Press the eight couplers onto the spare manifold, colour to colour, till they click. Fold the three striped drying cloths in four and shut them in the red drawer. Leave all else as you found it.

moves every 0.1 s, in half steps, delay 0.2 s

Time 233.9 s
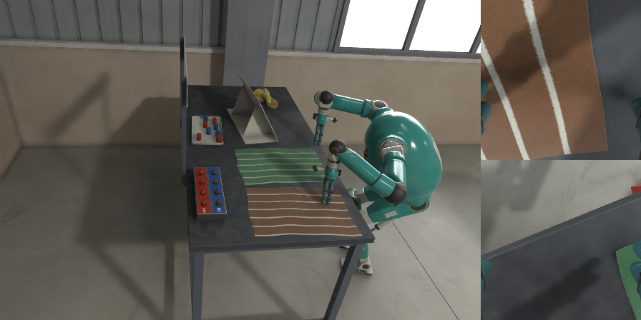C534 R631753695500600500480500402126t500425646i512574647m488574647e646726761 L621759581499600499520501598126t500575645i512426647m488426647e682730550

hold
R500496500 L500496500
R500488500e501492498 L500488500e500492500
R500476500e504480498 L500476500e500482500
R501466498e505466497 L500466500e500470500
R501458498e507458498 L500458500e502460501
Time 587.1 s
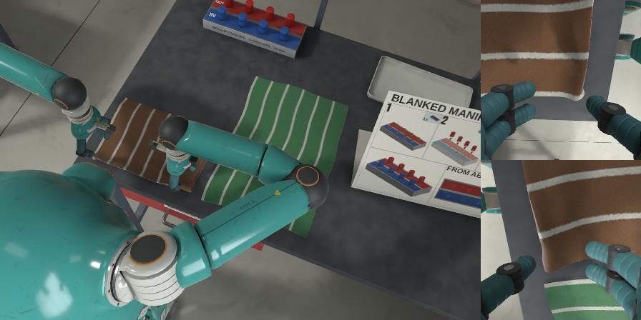C565 R474763363500600500538500593045t500468645i512531646m488531646e541697330 L415763388501600500463500407046t500532645i512469646m488469646e344698412

R500486500
hold
hold
hold
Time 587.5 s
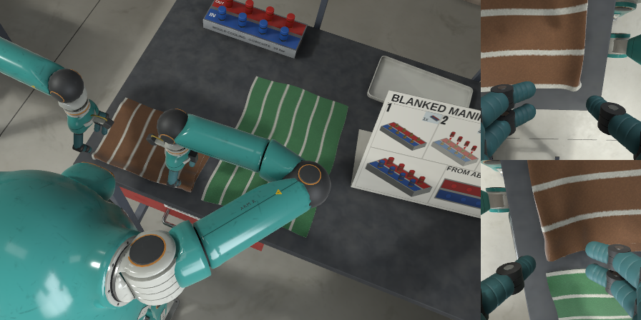C565 R474758363500600500537500593045t500468645i512531646m488531646e541695330 L415759388500600499462500407046t500532645i512469646m488469646e344696412

B496500500
R500500500500498500500 B484500499
L499498498 B468501499
B455501499
B450501499
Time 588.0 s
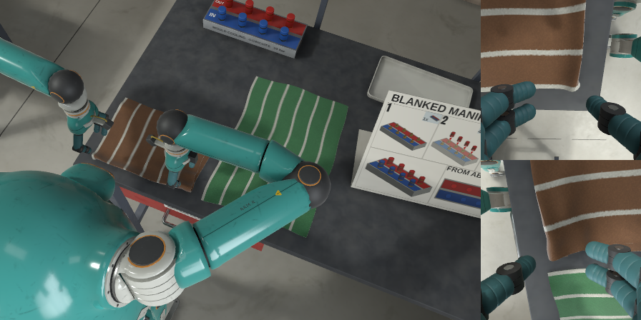C565 R473759360500600499537501593045t500468645i512531646m488531646e539695324 L414759385500600499462499407046t500532645i512469646m488469646e342696406

B454501498
B466501498
R503504507 B483500499
hold
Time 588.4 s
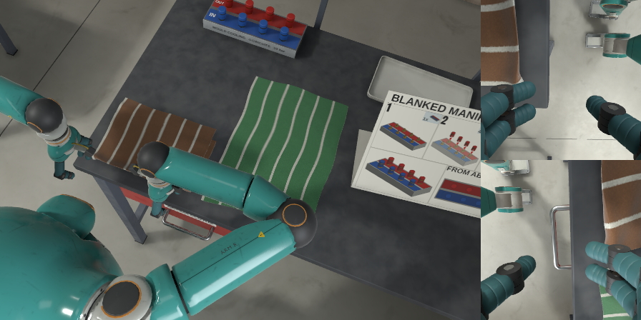C565 R465758340500600501537499593045t500468645i512531646m488531646e531695305 L405758364501600500462500408046t500532645i512469646m488469646e334696389

hold
hold
hold
hold
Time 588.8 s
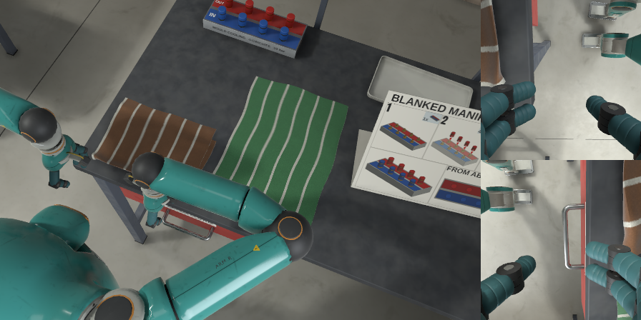C565 R465759339500600500537500593045t500468645i512531646m488531646e531695305 L405759364500600499462499408046t500532645i512469646m488469646e334696388

hold
hold
hold
hold
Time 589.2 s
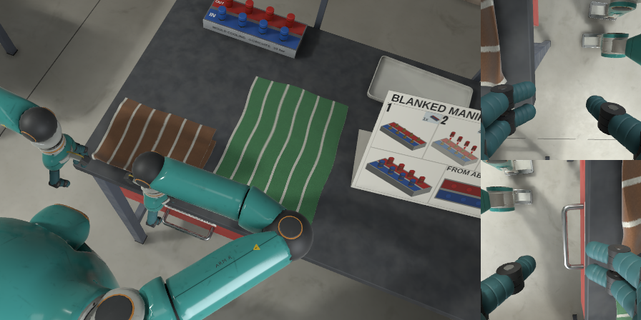C565 R464758338500600500537500593045t500468645i512531646m488531646e531695305 L405758363500600499462500408046t500532645i512469646m488469646e334696388

R501500513500494500500t500498500i500502500m500502500 L504500500500494500500t500502500i500498500m500498500
R505500528500486500500 L507500501500484500500
R508500546501476502500i500502500 L512500504502476499500
R511500558501470502500 L517498504502470499500
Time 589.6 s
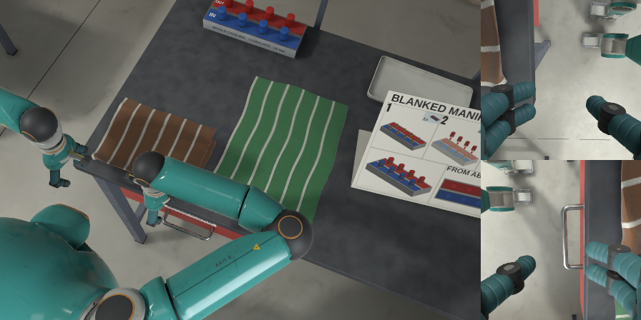C565 R465758340500600500534500594047t500467645i512531646m488531646e530695305 L405759363500600499465500406047t500533645i512468646m488468646e335696388

R510500563503468501500 L519498503502468499500
R510500563503466501500 L517498504502466499500
R508500563503466501500 L517500504502466499500
R508498563503468501500 L517500504502466499500
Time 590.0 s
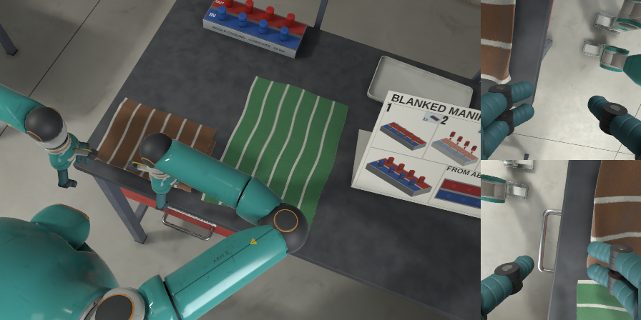C565 R467759353499600501513499599049t500466645i512532646m488532646e528696309 L409758364501600501486501401049t500534645i512467646m488467646e338697389

R510498563501468504500 L517498506502466499500
R510500563501466504500 L519498505502468499500
R510500563503466501500 L519500503502468499500
R510500563503468501500 L517500504502466499500
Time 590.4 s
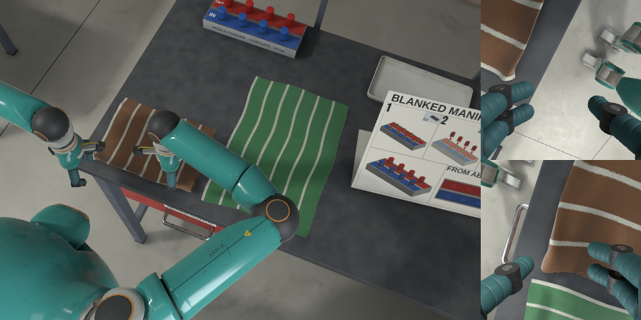C565 R469758367497600501488499599049t500466645i512532646m488532646e524697315 L413758365502600502512502401049t500534645i512467646m488467646e342698389

R507500560503468501500 L517500504502466499500
R504502557503466501500 L521500504502468499500
R501502549503466501500e474496528 L523502504502468499500
R496504543501466502500 L526504505502466499500
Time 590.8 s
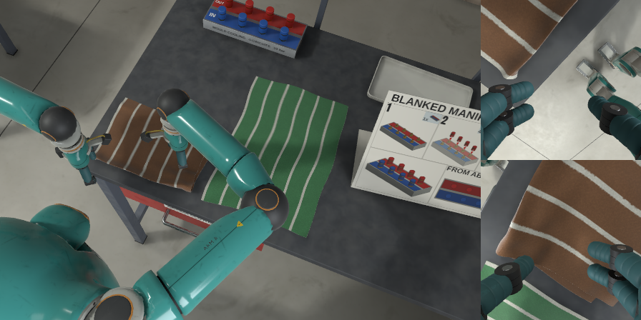C565 R471759380496600501464498593049t500466645i512532646m488532646e518698321 L417758366501600504537503407049t500534645i512467646m488467646e346698390

R489506537501466502500 L528506506502466499500
R485508532500466500500 L530506505502466499500
R484508530500466500500 L532508504502466499500
R483508528500466500500 L532508504502466499500
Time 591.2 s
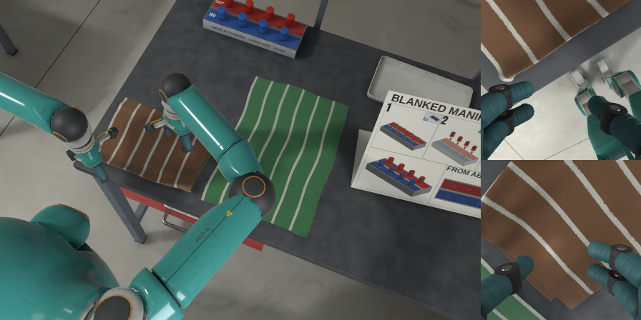C565 R470760389494600500441497581049t500466645i512532646m488532646e512698327 L422759367501600505559504419049t500534645i512467646m488467646e353700390

R483506528501466502500 L530508505502466499500
R484506530501464502500 L531506507502466499500
R484506530500466500500 L531506507500466500500
R484508530500466500500 L530508505500466500500
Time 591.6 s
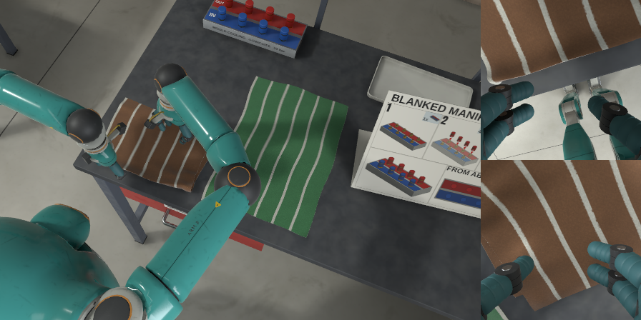C565 R466761395494600498422497563049t500466645i512532646m488532646e505700332 L429761368500600507578504437049t500534645i512467646m488467646e360702389

R484508530500466500500 L530508505502466499500
R484508530500466500500 L533508506502466499500
R484508530501466502500 L533508506502464499500
R483510528499466503500 L530508505502466499500
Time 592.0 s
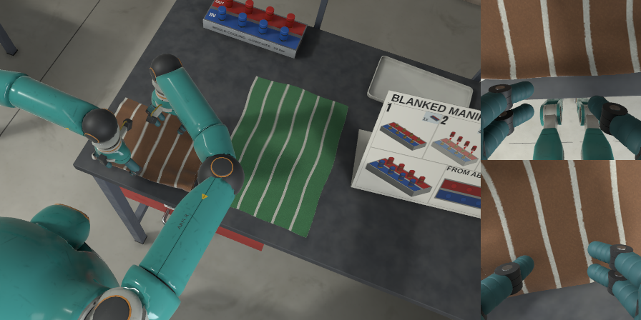C565 R463763402495600496409497541049t500466645i512532646m488532646e496701337 L436762370499600507591504459049t500534645i512467646m488467646e366703388

R484512526500468500500 L528512506502468499500
R485518521500472500500 L525518507502472499500
R489524511500482500500 L517524506501484497500
R494524502 L508524503
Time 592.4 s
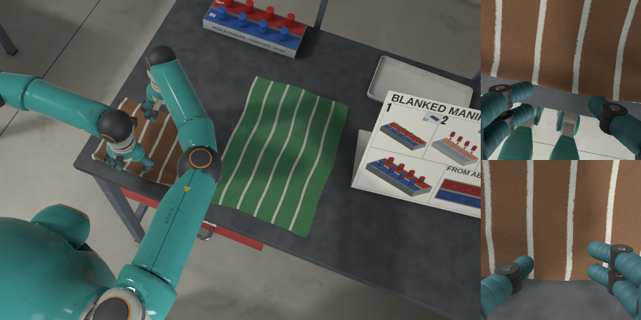C565 R460765408495600494402496517049t500466645i512532646m488532646e485702341 L442765371497600507599504484049t500534645i512467646m488467646e373705386

R500516500 L501514504500500500500
L501504502
hold
hold
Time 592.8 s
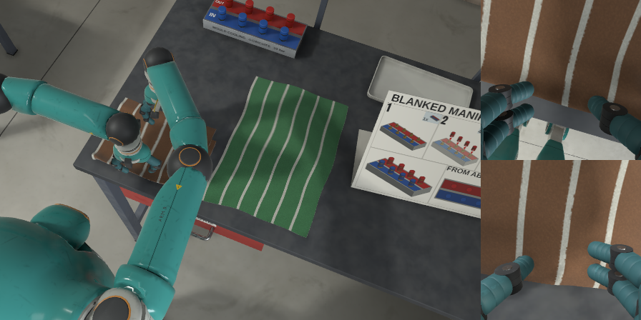C565 R459769409496600493401496512049t500466645i512532646m488532646e483704341 L444768372497600508599504488049t500534645i512467646m488467646e373707386

R499504498 L500504500
R497508499 L501510502
R497514499 L503514503502498499500
R497516499498500501500 L503516503
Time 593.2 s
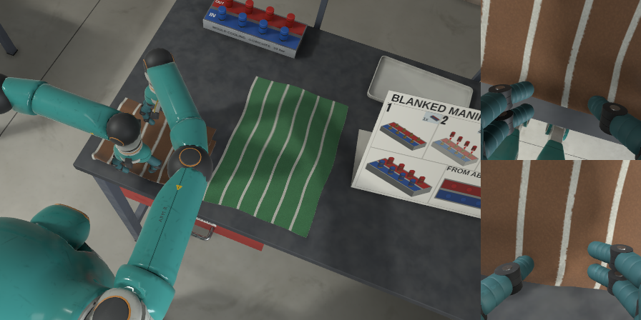C565 R459770408496600493401496512049t500466645i512532646m488532646e483704341 L444769372497600508599504488049t500534645i512467646m488467646e373707386

R497518499 L503518501
R497518499497502499500 L503518501
R497516499 L503514501502500499500
R499510498500500500500 L501510502
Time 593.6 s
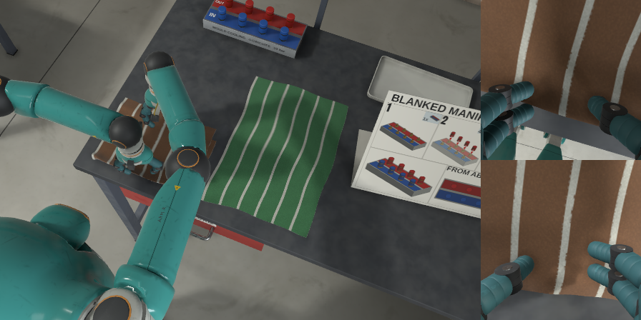C565 R458774408496600492401497513049t500466645i512532646m488532646e481706342 L445773373498600508599503489049t500534645i512467646m488467646e374709385

L500506500
R500502500
hold
hold
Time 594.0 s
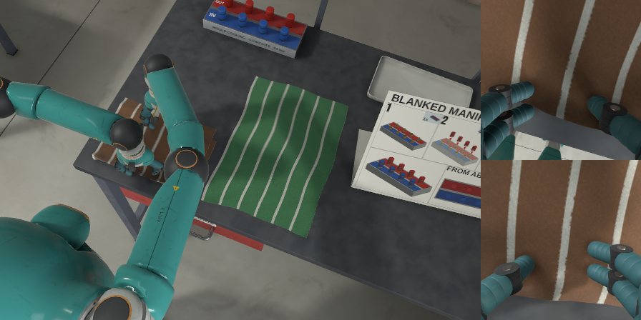C565 R458775408496600492401497513049t500466645i512532646m488532646e481707342 L445774373498600509599503489049t500534645i512467646m488467646e374710385

hold
R500504500t500499500 L500502500
L500504500
R500506500
Rt500499501 L498506501t500501501
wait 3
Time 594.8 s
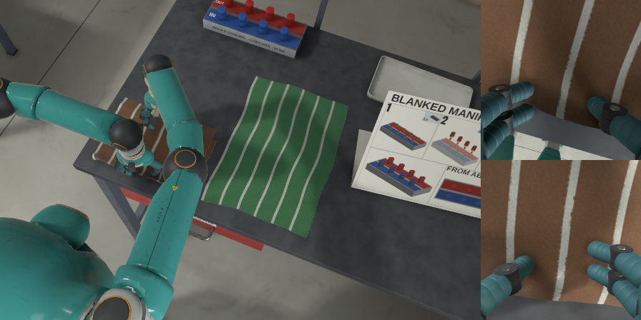C565 R458775408496600492401497513049t500466645i512532646m488532646e481707342 L445775373499600509599502489049t500534645i512467646m488467646e373710385

Rt500505500i500495500m500495500 Lt500495500i500505500m500504500
hold
Lm500504500
Rt500505500i500495500m500495500 L498504501t500495500i500505500m500504500
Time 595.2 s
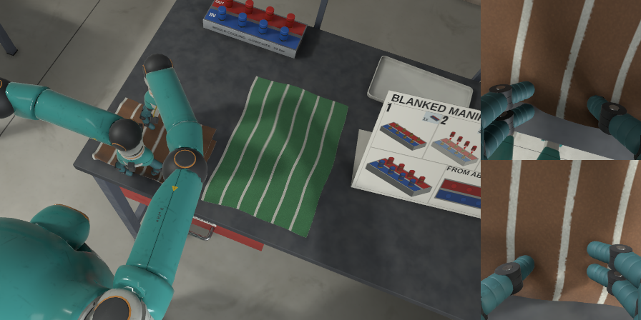C565 R458775408497600492401498513044t500468645i512530646m488530646e481707342 L445775373499600509599502489045t500532645i512470646m488469646e373710385

R498504501t500505500i500495500 Lt500495500i500505500m500504500
Rm500496500 Lm500504500
Rt500505500i500495500m500496500 Lt500495500i500505500m500504500
Rt500504500i500495500m500496500 L498506501i500505500m500504500
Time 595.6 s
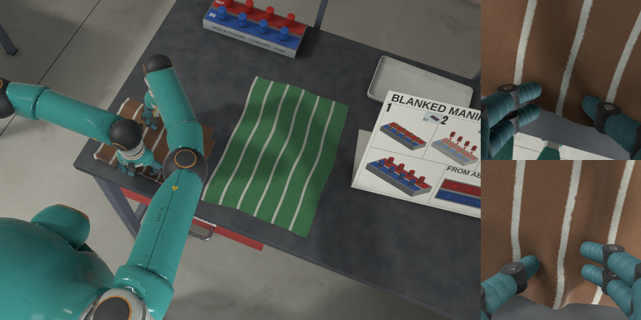C565 R458775408496600492401497513035t500473645i512524646m488526646e481707342 L445775373499600509599502489036t500527645i512475646m488474646e373710385

Rt500504500m500496500 Lt500496500m500504500
R500506500t500504500i500495500m500496500 Lt500496500i500505500m500504500
Rt500504500i500495500m500496500 Lt500496500i500505500m500504500
Rt500504500m500496500 Lt500496500m500504500
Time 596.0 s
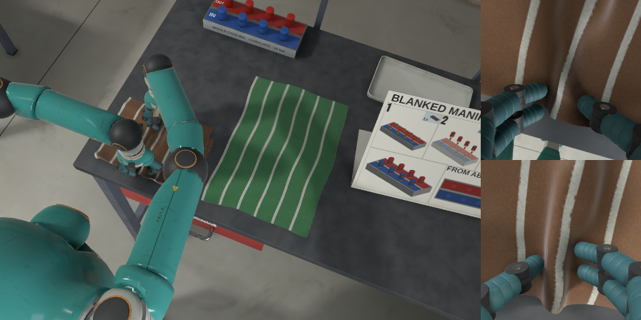C565 R458775408496600492401497513027t500477645i512519646m488522646e481707342 L445775373499600509599502489027t500523645i512480646m488478646e373710385

Rt500504500i500495500m500496500 Lt500496500i500505500m500504500
Rt500504500i500495500m500496500 Li500505500m500504500
Ri500495500m500496500 Lt500497500i500505500m500504500
Rt500504501i500495500m500496501 Lt500497501i500505500m500504500
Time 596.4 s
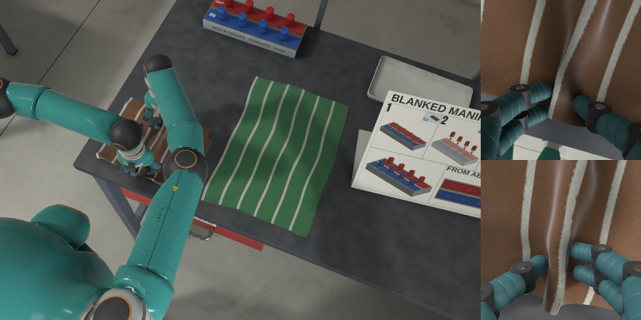C565 R458775408496600492401497513018t500481645i512514647m488518646e481707342 L445775373499600509599502489018t500519645i512486647m488482646e373710385

Ri500495500m500496501 Lt500497501i500505500m500504500
Rt500504501i500495500m500496501 Lt500497501i500505500m500504500
Rt500505500i500494500m500495500 Lt500496500i500505500m500504500
Rt500506500i500494500m500494500 Lt500495500i500505500m500504500
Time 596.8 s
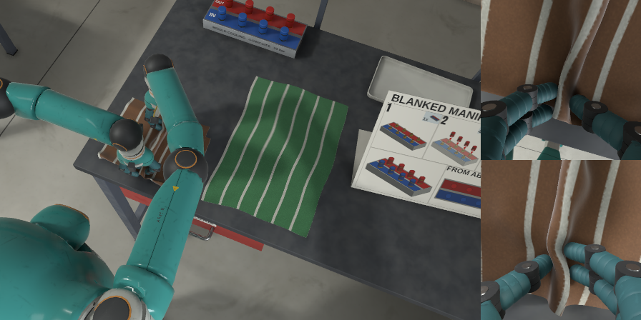C565 R458775408496600492401497513010t500484646i512510647m488514647e481707342 L445774373499600509599502489010t500516645i512491647m488486646e374710385

Rt500506499i500493499m500494499 Lt500495500i500506499m500505500
Rt500501499i500492499m500494499 Lt500501500i500506499m500505500
Rm500494499 Lt500502500i500506499m500505500
Ri500497498 Lm500505500
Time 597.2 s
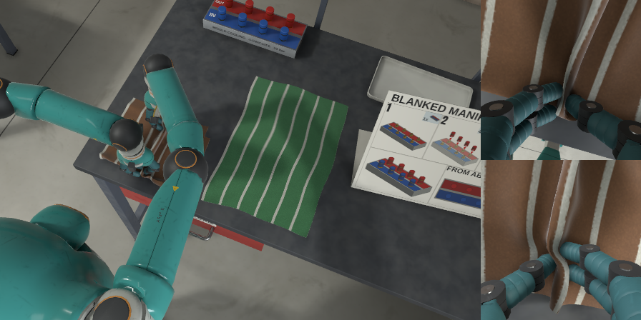C565 R458775408496600492401497513004t500487646i512507648m488510647e481707342 L445774373499600509599502489002t500512645i512495647m488490647e374710385

Rm500494500 Lm500505500
Ri500499499 Lm500505500
Rt500505498i500494498m500497499 Lm500505500
Rt500514494i500487494m500491495 Lm500506500
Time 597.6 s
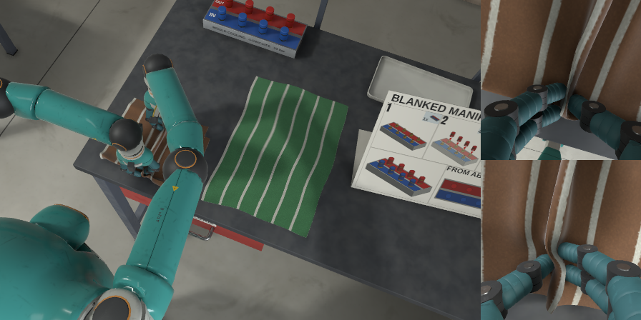C565 R457775408495600492401496513003t500486646i512506647m488506647e481707342 L445774373498600509599503489002t500515645i512497647m488495647e373710385

Rt500524488i500479490m500484491 L503506501t500491497i500508497m500506497
R504500500t500529483i500476486m500479488 L503498501t500481491i500515492m500514492
R504488500t500527484 L501490502t500471484i500523486m500520487
R504474500 L500476500t500471484m500521488
R502464499 L500464500500502500500t500471484m500520488
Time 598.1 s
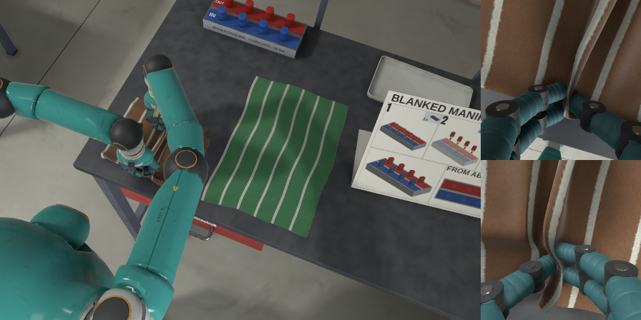C565 R458775408496600492401497513000t500489644i512502646m488505645e482707342 L445774373498600509599503489000t500514645i512498647m488498646e374710385

R501462497 L500462500
R504464499 L498464501
R504466499498498501500 L498464501
R502466499 L499462503
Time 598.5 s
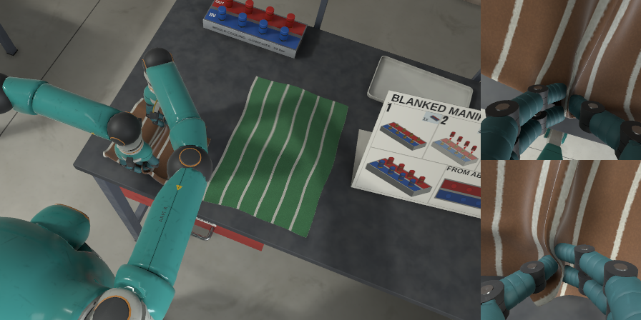C565 R458767408496600492401497513000t500489644i512502646m488505645e484703341 L445767373498600509599503488000t500514645i512498647m488498646e373705386

R502470499 L500470500
R502480499 L500480500
R500492500 L500490500499500503500
R500498500 L500498500
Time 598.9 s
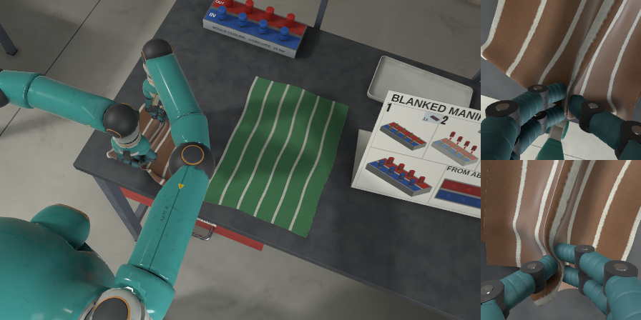C565 R459760408495600492401497512000t500489644i512502646m488505645e485699341 L445759373498600509599503488000t500514645i512498647m488498646e373701386

hold
hold
hold
hold
hold
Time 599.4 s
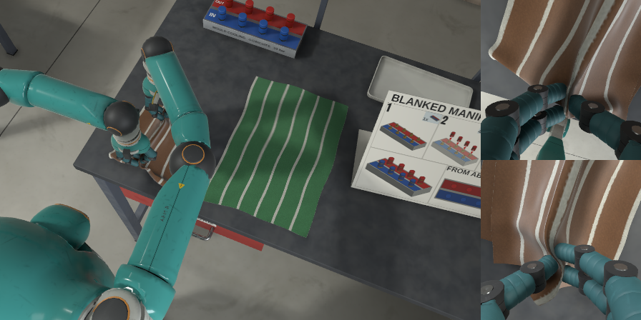C565 R459759408495600492401496512000t500489644i512502646m488505645e485699341 L445758373497600509599504488000t500514645i512498647m488498646e374701386

R500504500 L500502500
hold
L500502500
hold
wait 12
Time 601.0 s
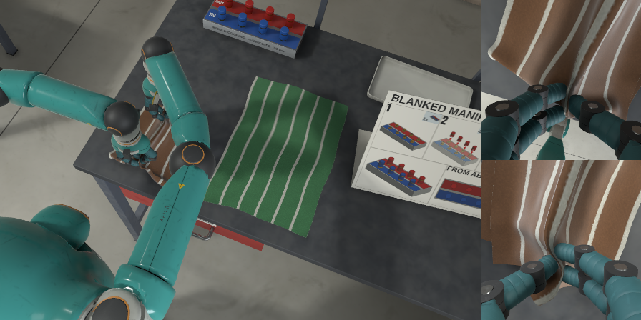C565 R459760407495600491401496512000t500489644i512502646m488505645e485699341 L445759373497600509599504488000t500514645i512498647m488498646e374701386

hold
hold
hold
hold
hold
hold
hold
hold
hold
hold
hold
hold
hold
hold
hold
hold
hold
hold
hold
hold
hold
hold
hold
hold
hold
hold
hold
hold
hold
hold
Li500524486
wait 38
R500486500 L500488500
R500470500 L500472500
R498454501 L500454500
R498444501 L500444500
R498438501 L500438500
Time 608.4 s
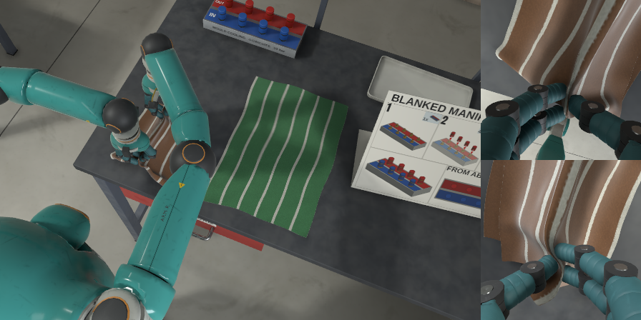C565 R459754408495600492401496512000t500489644i512502646m488505645e485697342 L445753373497600509599504488000t500514645i512498647m488498646e374698387

R498438501e494460500 L498440501500502500500
R500440500 L498442501
R500442500500502500500 L497444503e496456500
R503456501500508500500 L497456508500508500500e489452500
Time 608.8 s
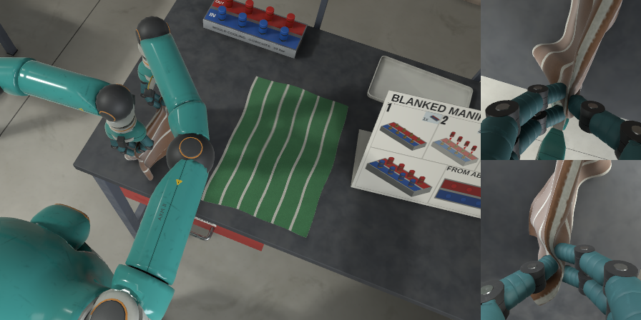C565 R459740408495600492401497512000t500489644i512502646m488505645e484689342 L445740373498600509599504487000t500514645i512498647m488498646e374691387

R507468501500516500500 L494468513499516498500e486466502
R511480500500524500500t500525485 L489480520500524500500
R511492500500528500500 L486492525500528500500
R512494502499528498500 L487494527500528500500
